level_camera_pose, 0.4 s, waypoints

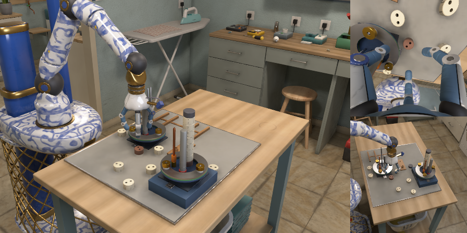R -131 596 1091, -2 100 1, -77 -1 -63, 72, tips 0 -51 147, 34 20 146, -36 21 147. Base. Camera 1538, 1 45 90, 100 -1 0
R467649523498600501423499437072t500500500i500500500m500500500 B500500500

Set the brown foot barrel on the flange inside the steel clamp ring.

R468654522499600500417499444048t500518500i493496500m510494500
